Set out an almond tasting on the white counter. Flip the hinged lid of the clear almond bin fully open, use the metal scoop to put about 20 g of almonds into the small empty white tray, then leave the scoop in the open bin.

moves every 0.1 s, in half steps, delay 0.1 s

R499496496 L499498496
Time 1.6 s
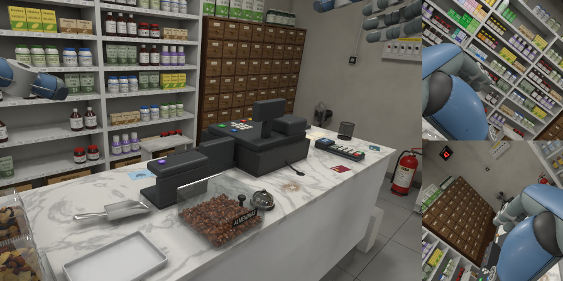C520 R575484404443528577580500560153t526483696i537667699m507668700r478668694e689472348 L440513337536525590589520459154t526517696i537333699m507332700r478331694e417472165

Ri499500500m500497500
Ri496500500m500469498r500484502
Ri493500499m501430477r500434490
Ri491500499m503414440r502406454
Rm503438433r504420417
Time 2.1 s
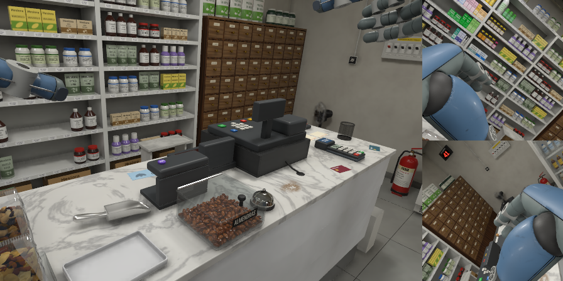C520 R575484404443528577580500560140t526483696i533666698m507632695r478643695e689472348 L440513337536525590589520459154t526517696i537333699m507332700r478331694e417472165

Rm503474452r504463426
Rm501494481
Rm500498490r500501488
Rm500500493
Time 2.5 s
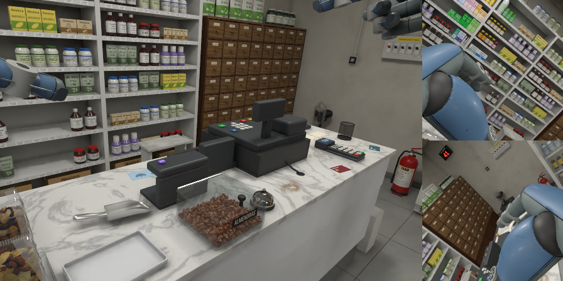C520 R575484404443528577580500560110t526482696i527667697m511570627r482564609e689472348 L440513337536525590589520459154t526517696i537333699m507332700r478331694e417472165

Rr500500499
hold
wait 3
R491524497495500495500t500502501i500493502e481508519
R482554499491498491500t500510502i500483502e470510527
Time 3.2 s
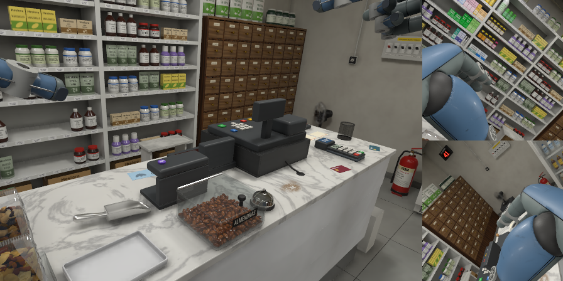C520 R575484404443528577580500560110t526482696i527667697m511570620r482564606e689472348 L440513337536525590589520459154t526517696i537333699m507332700r478331694e417472165

R474580500484498486500t500511502i500482502e458506531
R470588501484498486500t500512501i500487500
R469590499481498485500t500511500i500489500
R469590497481498485500t500510500i500488500
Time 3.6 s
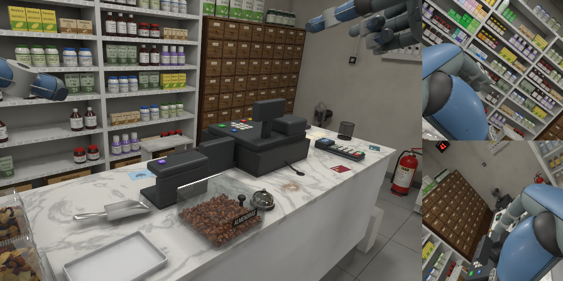C520 R572494404444536575580500560089t527494698i527647700m511570620r482564606e685473352 L440513337535525590589520459154t526517696i537333699m507332700r478331694e417472165

R469592499481498485500t500510500i500488500e452476514
R467590499481498485500t500510500i500488500
R468592501481498485500t500510500i500488500
R469590499481498485500t500509500i500488500
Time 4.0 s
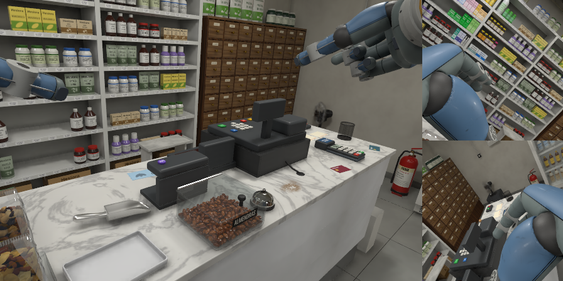C520 R567510405447547570580499560068t527507698i527633700m511570620r482564606e678470355 L440513337535525590589520459154t526517696i537333699m507332700r478331694e418472165

R469590499479496485500t500509500i500488500
R469590499479496485500t500510500i500488500
R470588501481496485500t499510500i500488500
R470590501481498485500t500510500i500495500
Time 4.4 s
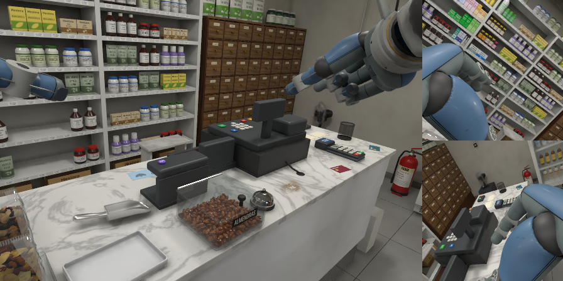C520 R562525405450558565579499561049t527519698i527618700m511570620r482564606e670468357 L440513337535525590589520459154t526517696i537333699m507332700r478331694e418472165

R470590501481498485500t500511500i500496500
R468588501481498485500t500512500e436506528
R470588501481496485500t500502500
R470588501481496485500t500507499i501492499m500500498r500500498
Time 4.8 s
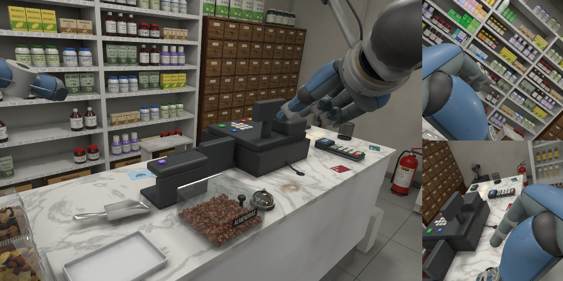C520 R557540405455568558579499562033t527532698i527611700m511570620r482564606e661467361 L440513337535525590589520459154t526517696i537333699m507332700r478331694e418472165

R470590501482496487500i500499500m500500499r500500501
R470590501482498487500t500509499i500495499m500500499r500500499
R468590501482498487500t501513498i501491498m500500495r500501496
R468588503482498487500t500501500i500502500m500500501r500500501
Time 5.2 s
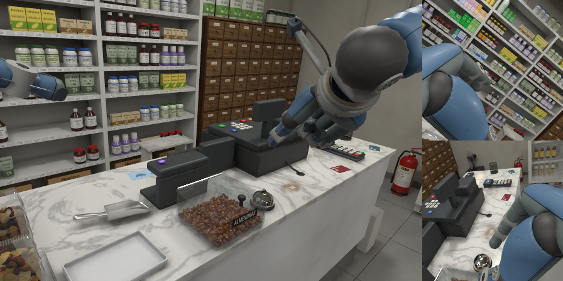C520 R553555406460577550578499563024t527539698i528608700m511570619r482564606e651468365 L440513337535525590589520459154t526517696i537333699m507332700r478331694e418472165

R470588503484498486500i499505501r500500502
R470586505484496488500e433530523
R471582509488496490500e439534524
R474578512491498493500
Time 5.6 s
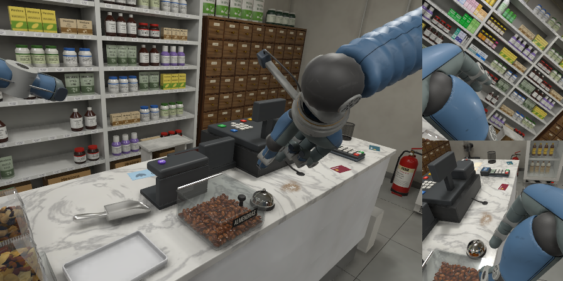C520 R548569406466584543577499563023t526541697i528609700m511570619r482565606e641471368 L440513337535525590589520459154t526517696i537333699m507332700r478331694e418472165

R475574518
R477566522
R484546517
R491524509
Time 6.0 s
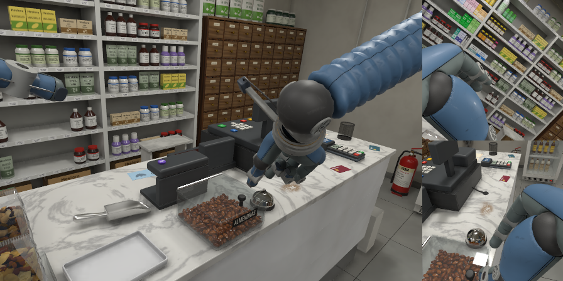C520 R544582409468587539577499564023t526540698i528609700m511570619r482565607e633476371 L440513337535525590589520459154t526517696i537333699m507332700r478331694e418472165

hold
hold
hold
L502496498
